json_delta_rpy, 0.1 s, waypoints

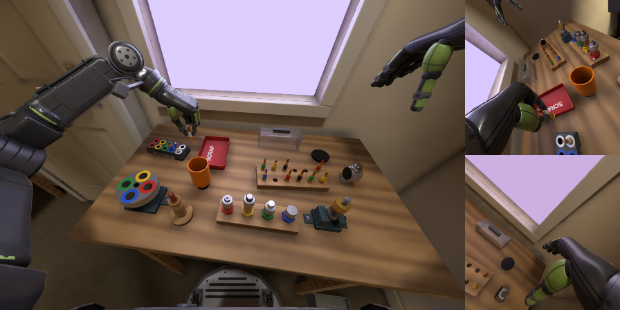R 440 -360 264, 0 0 -100, 100 0 0, 96, tips 15 -12 123, 21 106 124, 4 106 125, -13 107 122, -28 104 102. L 494 134 114, -1 -3 -100, -3 100 -2, 1, tips 15 -35 125, 16 -57 126, 6 -44 69, -10 -41 62, -21 -40 55. Camera 102 -1 412, 70 0 -72, 0 -100 0

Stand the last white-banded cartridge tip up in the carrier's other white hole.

{"right": {"position": {"x": -0.1, "y": 0.2, "z": 0.1}, "rotation": {"roll": -0.1, "pitch": 0.0, "yaw": 0.0}}, "left": {"position": {"x": 16.0, "y": 34.7, "z": -16.1}, "rotation": {"roll": 0.0, "pitch": 0.1, "yaw": -7.0}, "thumb": {"thumb_x": 0.5, "thumb_y": -4.6, "thumb_z": -2.0}, "index": {"index_x": 0.7, "index_y": 5.5, "index_z": -1.6}, "middle": {"middle_x": 0.0, "middle_y": 0.1, "middle_z": -0.2}, "ring": {"ring_x": -0.1, "ring_y": -0.2, "ring_z": 0.0}, "little": {"little_x": 0.4, "little_y": 0.0, "little_z": -0.2}}}
